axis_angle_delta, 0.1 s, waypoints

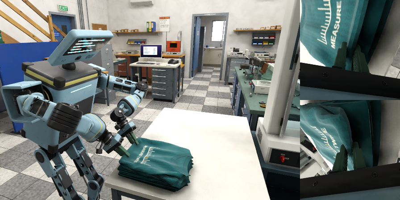R 436 -65 90, 66 19 -72, -74 -1 -68, 12. L 433 58 88, 66 -21 -72, -74 -1 -67, 15. Base. Camera 868 -827 696, -34 88 -32, 93 35 -1

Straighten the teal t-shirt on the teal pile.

right position: -0.4 0.0 0.2; rotation: -0.23 -0.97 -0.11 0.4; gripper: 3.0
left position: -0.4 0.1 0.2; rotation: 0.16 -0.97 0.19 0.5; gripper: 3.0
base: 0.0 0.0 0.0
